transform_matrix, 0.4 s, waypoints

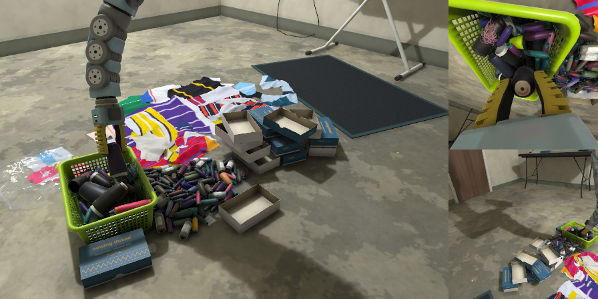R 409 104 156, 20 44 -87, -94 -15 -30, 39. Base. Camera 622 956 708, -50 -67 -56, -80 60 0
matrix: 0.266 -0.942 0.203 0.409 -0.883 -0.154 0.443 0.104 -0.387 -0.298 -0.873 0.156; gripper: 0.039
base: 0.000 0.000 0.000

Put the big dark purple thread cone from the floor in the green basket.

matrix: 0.273 -0.942 0.195 0.409 -0.882 -0.164 0.442 0.104 -0.384 -0.293 -0.876 0.150; gripper: 0.029
